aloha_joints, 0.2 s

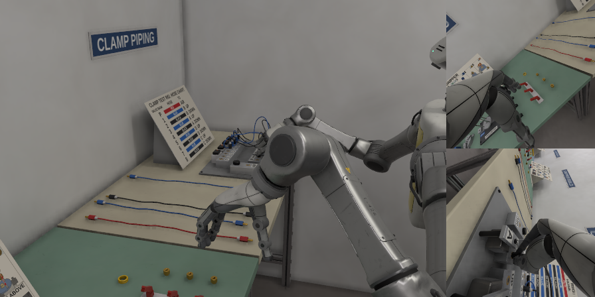R joints 27 45 1 90 -106 64 97, 702 -329 920, 69 -9 -72, 21 97 8, 0, tips 17 38 134, 17 60 136, 7 49 67, -11 47 60. L joints -12 70 48 135 81 -97 27, 403 528 1052, 0 0 -100, -100 0 0, 104, tips 9 10 133, 25 -112 135, 7 -113 135, -11 -113 131. Torso joints 648. Base. Camera 120 1146 1469, 43 -85 -32, -89 -45 -1
[-0.204, 1.222, 0.835, 2.354, 1.418, -1.687, 0.470, 1.00, 0.009, 0.010, 0.133, 0.025, -0.112, 0.135, 0.007, -0.113, 0.135, -0.011, -0.113, 0.131, 0.470, 0.786, 0.013, 1.571, -1.847, 1.118, 1.685, 0.00, 0.017, 0.038, 0.134, 0.017, 0.060, 0.136, 0.007, 0.049, 0.067, -0.011, 0.047, 0.060, 0.648, 0.000, 0.000, 0.000]

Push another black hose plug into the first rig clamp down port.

[-0.205, 1.221, 0.835, 2.354, 1.417, -1.687, 0.469, 1.00, 0.009, 0.010, 0.133, 0.025, -0.112, 0.135, 0.007, -0.113, 0.135, -0.011, -0.113, 0.131, 0.470, 0.786, 0.014, 1.572, -1.847, 1.118, 1.685, 0.00, 0.019, 0.057, 0.127, 0.021, 0.040, 0.128, 0.007, 0.048, 0.068, -0.011, 0.047, 0.060, 0.649, 0.000, 0.000, 0.000]
